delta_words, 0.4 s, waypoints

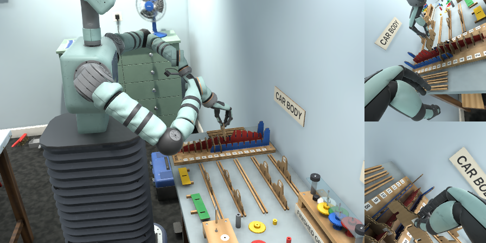R 135 632 1272, 5 100 0, 99 -5 16, 0, tips 13 32 104, 17 44 106, 3 43 105. L 20 614 1509, 0 100 0, -76 0 65, 30, tips 12 -18 105, 18 -60 106, 4 -61 105. Base. Camera 751, -2 43 90, 100 5 0

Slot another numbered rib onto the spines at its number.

R right 4 down 21 away 24 tipaway 0 open 1t501511496i499492497m500496498 L right 0 open 1t500500500i500500500m500500500 B500500500
